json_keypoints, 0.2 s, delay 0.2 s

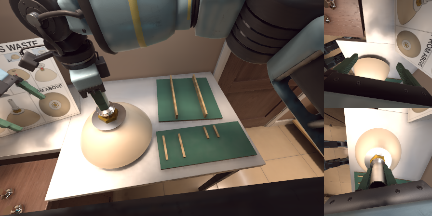R 446 131 205, 0 0 -100, 93 37 0, 32. L 481 374 149, -3 -37 -93, 99 -13 2, 110. Base. Head -6 52. Camera 186 -7 481, 62 -6 -78, -10 -99 0
{"right": {"points": [445.9, 130.9, 325.1, 421.9, 121.5, 205.1, 470.2, 140.7, 205.2]}, "left": {"points": [484.4, 418.8, 260.2, 545.1, 366.0, 150.0, 416.2, 382.9, 147.6]}, "base": [0.0, 0.0, 0.000], "head": [-0.103, 0.901]}

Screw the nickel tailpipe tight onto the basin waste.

{"right": {"points": [445.8, 130.3, 325.9, 424.2, 127.5, 205.9, 467.7, 133.6, 206.0]}, "left": {"points": [484.2, 418.5, 260.6, 544.9, 365.8, 150.4, 416.1, 382.7, 147.9]}, "head": [-0.105, 0.898]}
